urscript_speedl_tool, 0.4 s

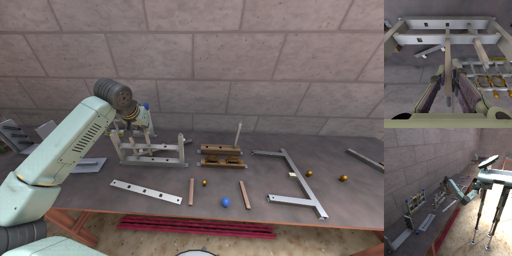R -208 328 473, 2 84 54, -100 -1 6, 11. Base. Head 4 35. Camera 558, 0 57 82, 100 0 0

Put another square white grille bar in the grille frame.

speedl(in_tool([0.039, -0.002, 0.065, 0.00, 0.00, 0.00]), a=5)
rq_move(255)
set_base([0.000, 0.000, 0.000])
set_head([0.00, 0.00])
